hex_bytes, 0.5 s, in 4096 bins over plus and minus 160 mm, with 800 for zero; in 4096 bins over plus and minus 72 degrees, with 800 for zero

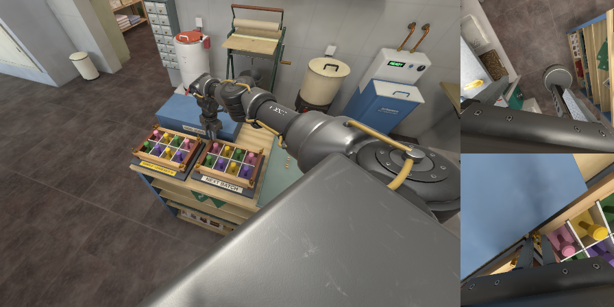R -91 656 611, 0 100 0, 73 0 -68, 16. L -603 248 -63, 0 100 0, 81 0 59, 110. Base. Head -36 53. Camera 1606, 0 80 60, 100 0 0

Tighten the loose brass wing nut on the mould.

816840519800800800DA5800800800800800800000800800800800800
